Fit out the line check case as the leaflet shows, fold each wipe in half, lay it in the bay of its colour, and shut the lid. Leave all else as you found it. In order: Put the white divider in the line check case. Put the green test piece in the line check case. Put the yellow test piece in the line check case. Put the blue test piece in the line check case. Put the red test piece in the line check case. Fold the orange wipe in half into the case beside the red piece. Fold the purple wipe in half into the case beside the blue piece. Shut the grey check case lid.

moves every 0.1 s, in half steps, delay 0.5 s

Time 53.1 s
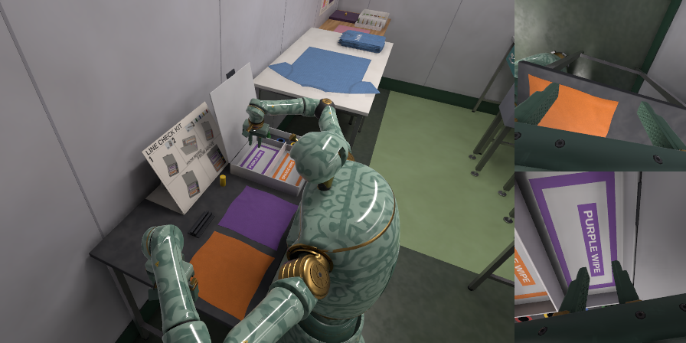C541 R510717538503599515407497537032e579661540 L457702356500600500407500536110e491657293

R435504419489534505500
R422508435491532506500
R428508458493526506500
R443506477495518503500
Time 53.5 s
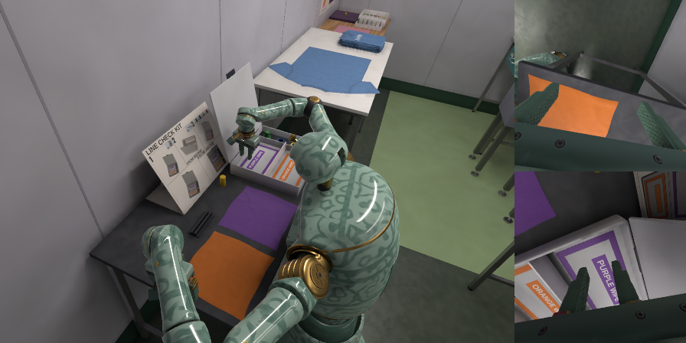C541 R500717516503600508420498560032e564660537 L457702356500600500407500536110e491657293

R469504491497510503500
R489502499
hold
hold
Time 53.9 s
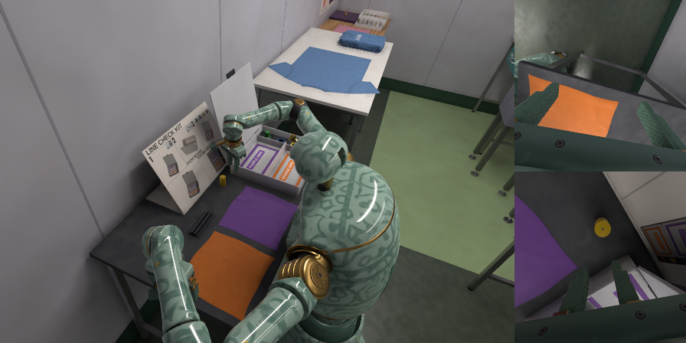C541 R485719500502600502437500578032e548661531 L457702356500600500407500536110e491657293

R497516497500500500512
R495534497
R497544497
R497546497500498502500
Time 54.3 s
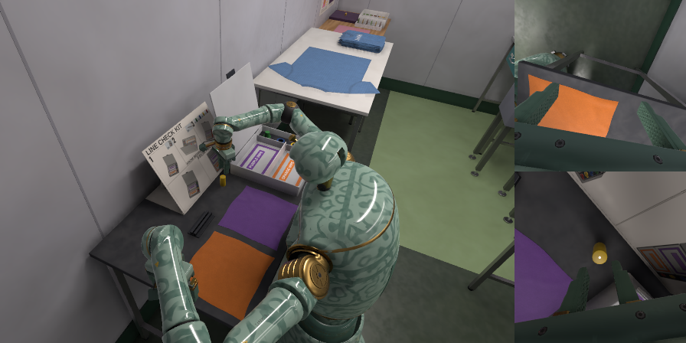C541 R479719499500600500442500582032e545662530 L457702356500600500407500536110e491657293

R500542498
R500532500
R500516500
hold
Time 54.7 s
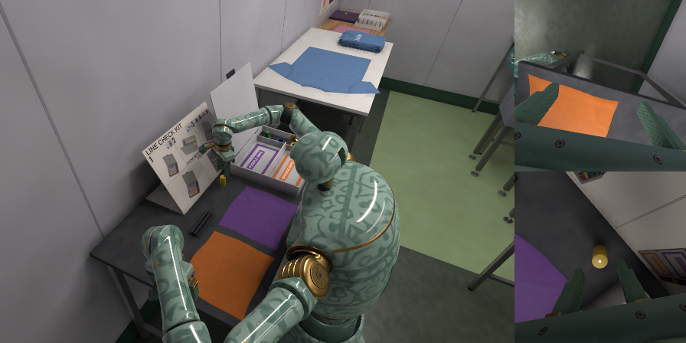C541 R478724499500600500442500582044e544665530 L457702356500600500407500536110e491657292

hold
R502498500500500500460
R502500500500500500460
R502500500500500500467
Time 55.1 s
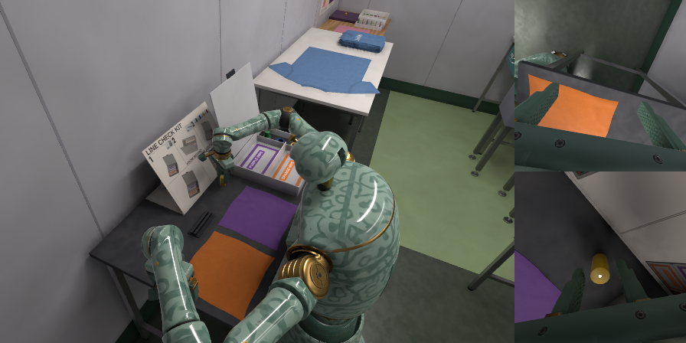C541 R478732498500600500441500581044e543669530 L457702356500600500407500536110e491657292

hold
hold
hold
R502472500
